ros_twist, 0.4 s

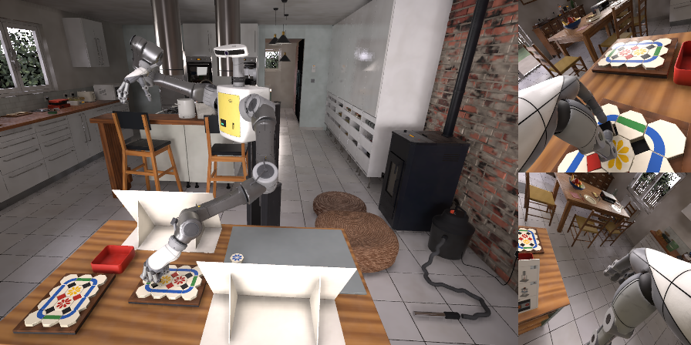R 551 -119 1444, 0 0 -100, 100 0 0, 104, tips 9 -10 133, 25 112 135, 7 113 135, -11 113 131. L 719 464 903, 7 -23 -97, -98 -18 -3, 6, tips 17 -36 123, 18 -67 124, 7 -49 68, -11 -47 61. Base. Camera 893 1290 1609, -56 -74 -37, -80 60 1

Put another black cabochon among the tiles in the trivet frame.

right_twist: {linear: {x: -0.002, y: 0.000, z: 0.001}, angular: {x: 0.00, y: 0.00, z: 0.00}}
right_gripper: {position: 0.104}
right_thumb: {thumb_x: 0.000, thumb_y: 0.000, thumb_z: 0.000}
right_index: {index_x: 0.000, index_y: 0.000, index_z: 0.000}
right_middle: {middle_x: 0.000, middle_y: 0.000, middle_z: 0.000}
right_ring: {ring_x: 0.000, ring_y: 0.000, ring_z: 0.000}
left_twist: {linear: {x: 0.014, y: -0.003, z: -0.011}, angular: {x: 0.01, y: 0.01, z: -0.04}}
left_gripper: {position: 0.000}
left_thumb: {thumb_x: 0.000, thumb_y: 0.000, thumb_z: 0.000}
left_index: {index_x: 0.000, index_y: 0.000, index_z: 0.000}
left_middle: {middle_x: 0.000, middle_y: 0.000, middle_z: 0.000}
left_ring: {ring_x: 0.000, ring_y: 0.000, ring_z: 0.000}
cmd_vel: {linear: {x: 0.000, y: 0.000}, angular: {z: 0.000}}
